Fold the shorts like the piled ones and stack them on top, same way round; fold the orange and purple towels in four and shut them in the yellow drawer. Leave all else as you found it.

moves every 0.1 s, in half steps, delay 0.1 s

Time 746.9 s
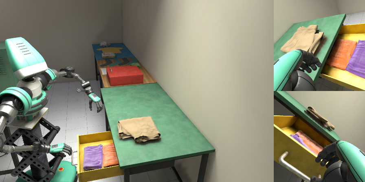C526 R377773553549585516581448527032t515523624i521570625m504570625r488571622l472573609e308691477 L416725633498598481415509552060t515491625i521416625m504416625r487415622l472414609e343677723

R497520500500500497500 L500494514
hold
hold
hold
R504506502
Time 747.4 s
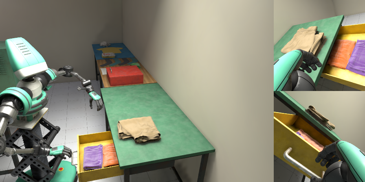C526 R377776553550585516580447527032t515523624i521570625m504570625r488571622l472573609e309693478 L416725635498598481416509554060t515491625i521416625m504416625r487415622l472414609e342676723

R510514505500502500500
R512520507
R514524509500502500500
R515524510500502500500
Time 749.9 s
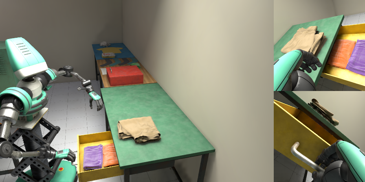C526 R384787557551585515581447524006t515536624i521557626m504556626r487558622l472555609e312705484 L416725635498598481416509554060t515491625i521416625m504416625r487415622l472414609e342676723

Rt500504500i499500500
Rt501512496i499493497m500496498r500497499l500498499
Rt503524489i499485494m500492497r500496498
Rt505533482i499479490m501489495r501494498l501497499
Rt504531483
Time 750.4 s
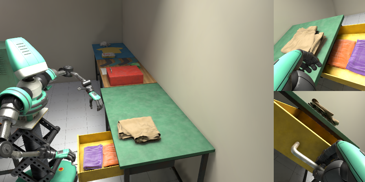C526 R384788557551585515581447524000t516540623i521555625m504554625r487557621l472555609e312705484 L416725635498598481416509554060t515491625i521416625m504416625r487415622l472414609e342677723

Rl501497499
Rt504530484m500492496r500495498
hold
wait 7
R511496500
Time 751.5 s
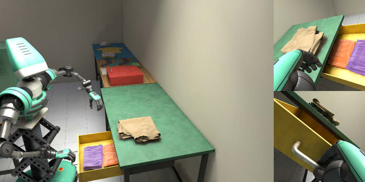C526 R384788557551585514581447525000t515541623i518554625m504553624r487556622l472555609e312705484 L416725635498598481416509554060t515491625i521416625m504416625r487415622l472414609e342676723

R524496505t503530484i502481491r501495498l500497499
R539494507i502483492m501496498
R555490512t503529485i501486494m501497499
R565488513t503530485l500498500
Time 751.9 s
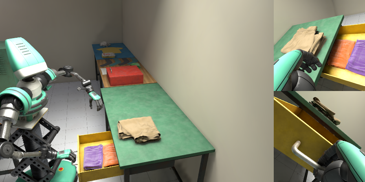C526 R387789558550585515582448525000t515540623i519549623m504548622r488551620l472554609e314707486 L415725635498598481416509554060t515491625i521416625m504416625r487415622l472414609e342677723

R565488513e529512514
R562488513t503531484m500497499l500497500e531510515
R562488513e529512516
R562488513l501496499e528514518
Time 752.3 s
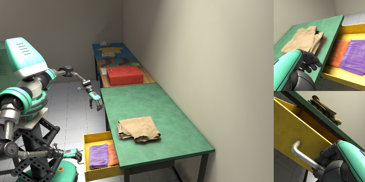C526 R400789561550585515582448524000t515540623i524547623m505547622r488551620l471554609e319710489 L416725635498598481416509554060t515491625i521416625m504416625r487415622l472414609e342676723

R563488515e529514516
R563488515l502496499e531512518
R562488513
R562488513i495488494
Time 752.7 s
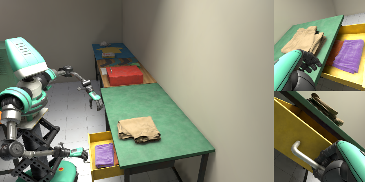C526 R409789563550585515582448525000t515540623i524547623m505547622r488551620l471553609e325713493 L416725635498598481416509554060t515491625i521416625m504416625r487415622l472414609e342676723

R562486513l502496499
R562486513
R562486513i496487493l503496499
R563486512
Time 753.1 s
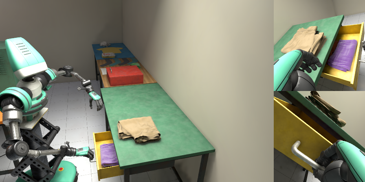C526 R419789566550585515582448525000t515540623i523547623m505547622r488551620l472552610e330716498 L416725635498598481416509554060t515491625i521416625m504416625r487415622l472414609e342676723

R563486512
R563486512m500497498e537502525
R563486512e539500527
R563486512e537500528
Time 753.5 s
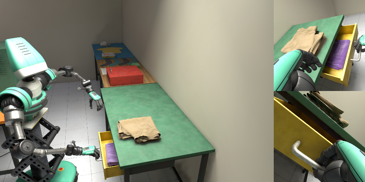C526 R431789569550585515582448525000t515540623i522547623m505547622r488551620l472552610e336717503 L416725635498598481416509554060t515491625i521416625m504416625r487415622l472414609e342676723

R560486512l501496498e536502529
R562486510e536500529
R562486510e536500532
R563486512e536500535
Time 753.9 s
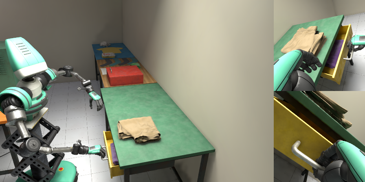C526 R441789571550585515582448525000t515540623i522547623m505547622r488551620l472551609e343718509 L416725635498598481416509554060t515491625i521416625m504416625r487415622l472414609e342676723

R560486512e536498535
R552486509
R538486505
R525486501
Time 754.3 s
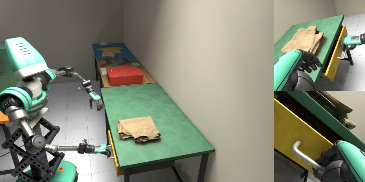C526 R450789573550585515582448525000t514541623i522547623m505547622r488551620l472551609e348719516 L416725635498598481416509554060t515491625i521416625m504416625r487415622l472414609e342676723

R516486499
hold
Ri497486493l501497499
hold
R516486499t505531485
R520486501
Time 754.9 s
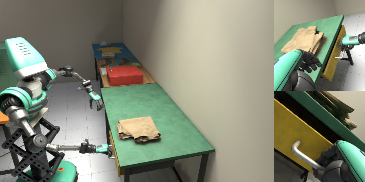C526 R451789574550585515582448525000t514540623i522547623m505547622r488551620l472551609e348719516 L416725635498598481416509554060t515491625i521416625m504416625r487415622l472414609e342676723

R525486501
R527486502t505532484
R530486502
R528486501
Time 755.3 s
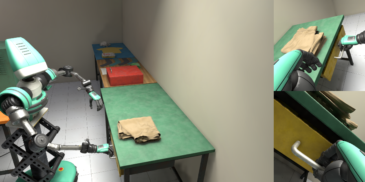C526 R453789574550585515582448525000t514540623i522547623m505546622r488551620l472551609e350719519 L416725635498598481416509554060t515491625i521416625m504416625r487415622l472414609e342676723

R525486501
R521486499
Ri498486492
hold
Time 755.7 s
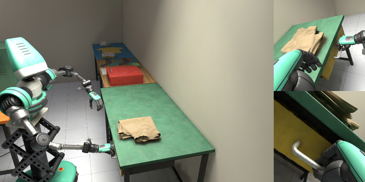C526 R456789575550585515582448525000t515540623i521547623m505546622r488551620l472551609e351719521 L416725635498598481416509554060t515491625i521416625m504416625r487415622l472414609e342676723

Ri498486492
Rl500497499
Rt505533483i500488493l501498499
R514488498t504523490i500496497m500504501r500505501l499502500
R516488499t502501498i501512502m499515503r499513502l499513501
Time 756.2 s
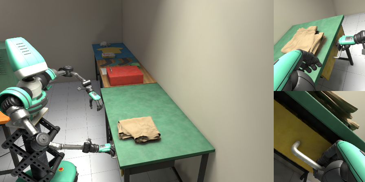C526 R456789575550585515582448525000t514540623i520548623m505547622r488552620l472552609e351719521 L416725635498598481416509554060t515491625i521416625m504416625r487415622l472414609e342676723

R516486499t501485501i501521502m499521503r499518502l499518501
Rt500483501m499515502r500513501l500515500
R507492499t499485501i500513501m500512502r500509500
R506494500t500493500m500514502r500508501l501506499
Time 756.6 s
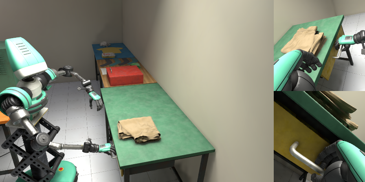C526 R456788574551585515581447524025t515524624i521568625m504559623r488565621l471569610e350719521 L415725635498598481416509554060t515491625i521416625m504416625r487415622l472414609e342676723

R503498500t500499500m499516502r500509501
R503498500i500501500m499517502r500509501
R503496500m499517502
R500496500m499516502r500506501
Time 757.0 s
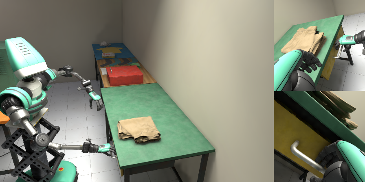C526 R455789574551585515582447524031t515523624i521570625m504566624r488571621l472573609e350719520 L416725635498598481416509554060t515491625i521416625m504416625r487415622l472414609e342676723

R500496500m500516502
R500498500m500514502r499502500
Rm500513502r500497500
Rm500511502r500496499
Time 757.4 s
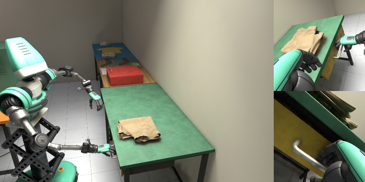C526 R454789574551585515582447524034t515523624i521570625m504572624r487575622l472573609e349719519 L416725635498598481416509554060t515491625i521416625m504416625r487415622l472414609e342676723

Rm500510502r500496500
Rm500509502
R504494502m500509502r500499500
R500484500m500508502
R494476500m500507502
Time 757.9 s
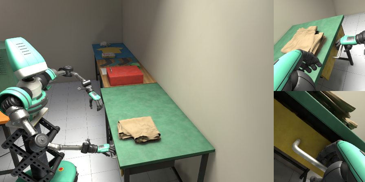C526 R454789574551585515582447524034t515523624i521570625m504574626r487571622l472573609e349719518 L416725635498598481416509554060t515491625i521416625m504416625r487415622l472414609e342676723

R487468495m500505502
R482462492m500501501
R478460494500500500500m500494499e497474456
R476460495m500492498e497474459
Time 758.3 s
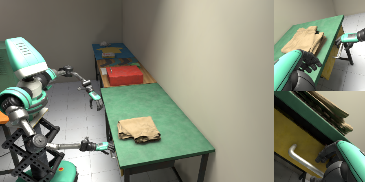C526 R451782573551585515581447524037t515523624i521570625m504579628r488571622l472573609e348715510 L416725635498598481416509554060t515491625i521416625m504416625r487415622l472414609e342676723

R476462492m500493498e494474462
R476466489500500503500e493474463
R474468486498498507500e493470463
R471472484498498507500e491468464
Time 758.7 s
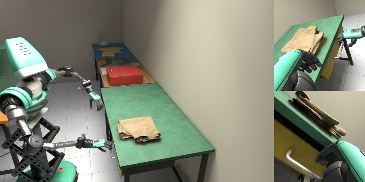C526 R446774571550585514582448524033t515523624i521570625m504571626r488571622l472573609e347709502 L416725635498598481416509554060t515491625i521416625m504416625r487415622l472414609e342676723

R470472479498498507500e490468463
R468474478497498508500
R471474478497498508500
R472472476498500507500
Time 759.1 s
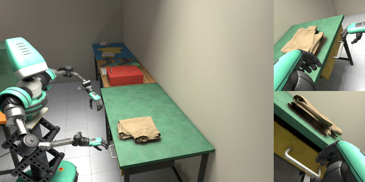C526 R439768567545588513584453526033t515523624i521570625m504571625r488571622l472573609e344702494 L416725635498598481416509554060t515491625i521416625m504416625r487415622l472414609e342677723

R472472476498500507500
R474470478498498507500
R477470478498498507500
R477470478498498507500
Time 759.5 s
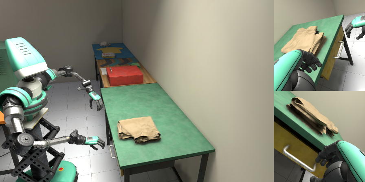C526 R433762562540591512587458527033t515523624i521570625m504571625r488571622l472573609e341695488 L416725635498598481416509554060t515491625i521416625m504416625r487415622l472414609e342676723

R478468477498498507500
R478468477497500508500
R479468478497500508500
R481466477498498507500
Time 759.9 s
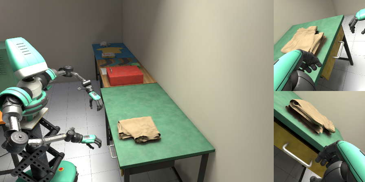C526 R428756557535593511589463528033t515523624i521570625m504571625r488571622l472573609e337688483 L416725635498598481416509554060t515491625i521416625m504416625r487415622l472414609e342676723

R481466477498498507500
R481468477498500507500
R485474481497500506500
R491482487498500504500
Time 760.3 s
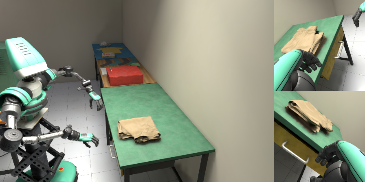C526 R423749552531595510590468529033t515523624i521570625m504571625r488571622l472573609e333682479 L416725635498598481416509554060t515491625i521416625m504416625r487415622l472414609e342676723

R497490494
hold
hold
R497496497t500497500i500503500m500503500r500503500l500503500 L497498500t500503500i500497500m500497500r500497500l500496500
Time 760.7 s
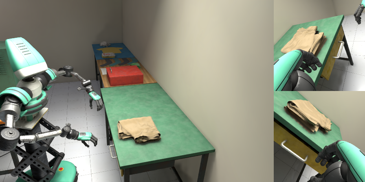C526 R423747551529595509590469529033t515523624i521570625m504571625r488571622l472573609e332681479 L416725635498598481416509554060t515491625i521416625m504416625r487415622l472413609e342676723

R493494496t500492500i500509500m500508500r500509500l500508500 Lt500509500i500491500m500491500r500491500l501495499
R492494494t500486500i500514500m500514500r500513500l500513500 L496498501t500514500i500486500m500486500r500486500l501492497
R490494495499498501500t500483500i500517500m500517500r500515500l500515499 L493498501t500517499i500484499m500483500r500485500l501491496
R490492495500498503500t500482500i500517500m500518500r500517500l500515497 L490496501t500513498i500487499m500486500r500487499
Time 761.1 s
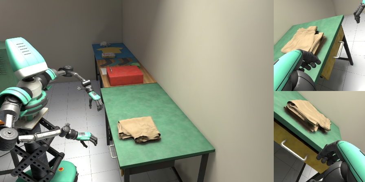C526 R421746549529595509590470530059t515510624i521584626m504584626r487584622l472587609e330680478 L415725635498598481416509554088t515505625i521402625m504402626r487401622l474408608e341676724

R490492493t500482500i500517500m500517500r500518500l500514495 L492496500500498500500
R490492493t500483498i500514499m500516499r500515500l500513494 L493496501l499493496
R489492494499500501500t500489498i500508499 L493498501l499494497
R489492494i500505499m500506500r500506500 L492498500
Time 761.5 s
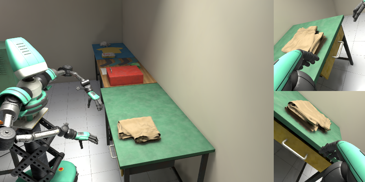C526 R419744548528596509591471530096t515490623i521603625m504604625r487603622l472603603e328678477 L413724636498598481416509553096t515512623i521394624m504394625r487394621l473399604e340675724

R490494493 L492498500l499496498
R490494493500500503500 L493496501500498500500
R489492494 L493496501
R489492494 L493496501
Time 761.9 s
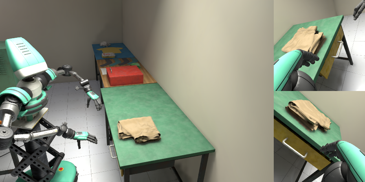C526 R417743547527596509591472530096t515488623i521606624m504607626r487606622l472604602e325677476 L411723636498598480415509552096t515512623i521394624m504394625r487394621l472396602e339675725

R490492493 L493496501
R490492493499500501500 L492498500
R490492493 L492498500500498500500
R490492495 L493498501
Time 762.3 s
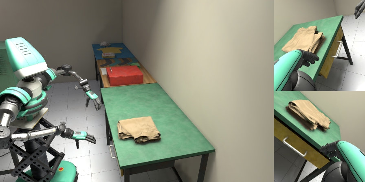C526 R414742545526596508591473530096t515488623i521606624m504606626r487606622l472604602e323675475 L410723636498598480415509552096t515512623i521394624m504394625r487394621l472396602e338674725

R490492495500500503500 L493496501
R489492494 L493496501
R489494494 L493496501
R492494494 L494498500
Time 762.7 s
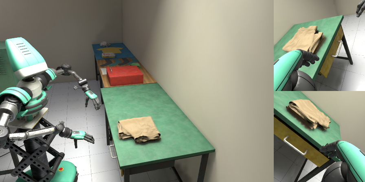C526 R412740544525597508592474530096t515488623i521606624m504606626r487606622l472604602e320674474 L408722636498598480415509551096t515512623i521394624m504394625r487394621l472396602e336673726

R496496496 L496498498
R499498499
hold
hold
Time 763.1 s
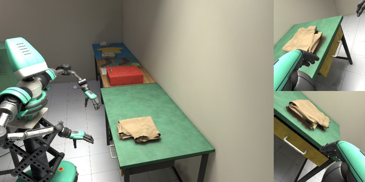C526 R412740543525597508592474530096t515488623i521606624m504606626r487606622l472604602e320674474 L408722636498598480415509551096t515512623i521394624m504394625r487394621l472396602e336673726

hold
hold
hold
hold
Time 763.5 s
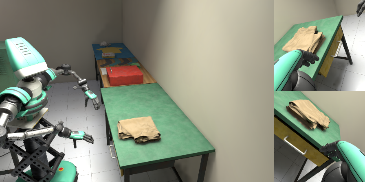C526 R412740543525597508592474530096t515488623i521606624m504606626r487606622l472604602e320674474 L408722636498598480415509551096t515512623i521394624m504394625r487394621l472396602e336673726

hold
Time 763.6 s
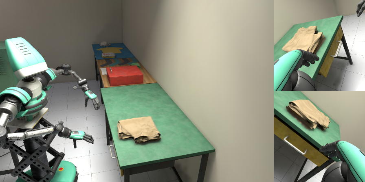C526 R412740543525597508592474530096t515488623i521606624m504606626r487606622l472604602e320674474 L408722636498598480415509551096t515512623i521394624m504394625r487394621l472396602e336673726

hold
hold
hold
hold
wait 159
done
